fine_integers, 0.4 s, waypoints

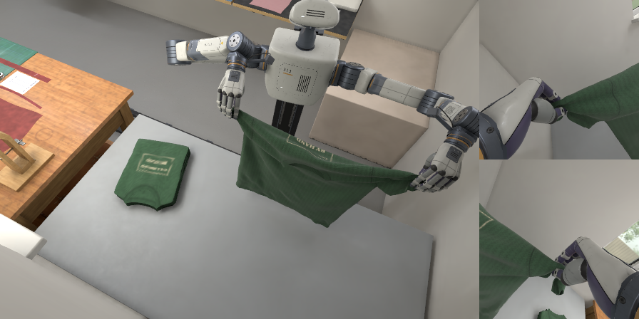R 538 -171 556, 42 4 -91, 90 8 42, 1, tips 14 36 125, 21 52 126, 3 53 127, -13 48 122, -28 49 109. L 636 410 557, 36 -27 -89, -88 23 -42, 0, tips 15 -40 125, 22 -51 126, 5 -49 127, -12 -46 122, -28 -49 109. Base. Camera 1175 -4 1299, -53 -12 -84, -27 96 4
53788,-17087,55596,18981,20813,4609,131,1357,3585,12470,2146,5162,12606,254,5271,12653,-1264,4751,12223,-2750,4900,10924,63556,40953,55691,-17554,23569,-6652,0,1537,-3962,12470,2191,-5093,12588,480,-4869,12653,-1233,-4647,12181,-2754,-4915,10924,0,0,0

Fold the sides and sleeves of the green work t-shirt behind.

53690,-17111,54696,18988,20813,4604,0,2071,7912,10062,1830,2625,11318,482,3853,11906,-1252,4698,12199,-2741,4897,10924,63473,40943,54845,-17553,23576,-6650,0,2107,-8110,10040,1797,-2529,11269,499,-3483,11867,-1233,-4640,12181,-2747,-4910,10924,-2,-9,2
